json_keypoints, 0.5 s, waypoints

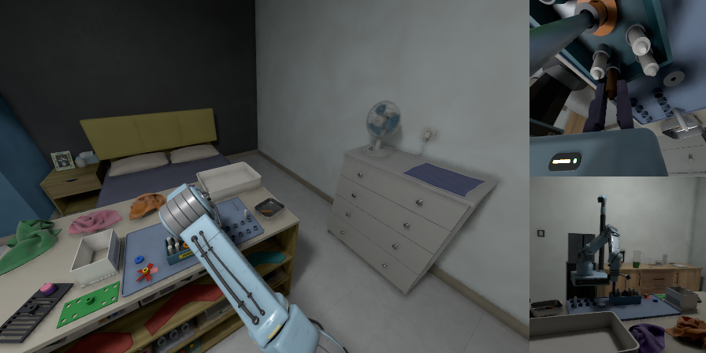R 664 84 90, 0 0 -100, 93 -37 0, 15. Base. Camera 18 138 729, 74 -44 -50, -51 -86 0
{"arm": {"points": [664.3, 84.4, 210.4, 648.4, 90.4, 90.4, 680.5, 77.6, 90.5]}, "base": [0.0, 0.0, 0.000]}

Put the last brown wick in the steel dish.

{"arm": {"points": [665.8, 79.4, 269.0, 652.6, 84.5, 149.0, 679.3, 73.8, 149.0]}, "base": [0.0, -0.2, 0.000]}
